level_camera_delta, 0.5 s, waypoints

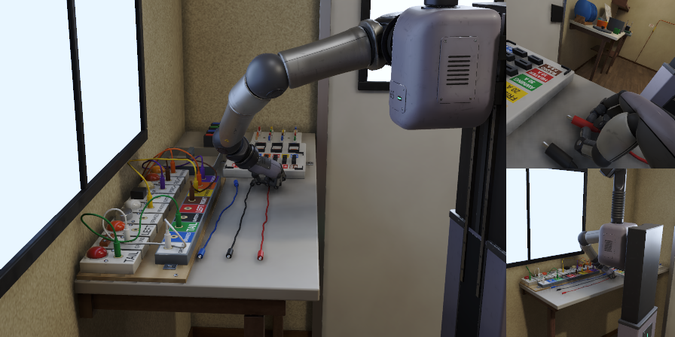R 42 546 1719, 4 86 51, 100 0 -9, 1, tips 15 28 90, 16 47 91, 5 37 58, -9 34 52. Base. Camera 543, 0 28 96, 100 0 0

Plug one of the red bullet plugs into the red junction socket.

R474404463486525527499t500505498i501495498m500500497r500501497
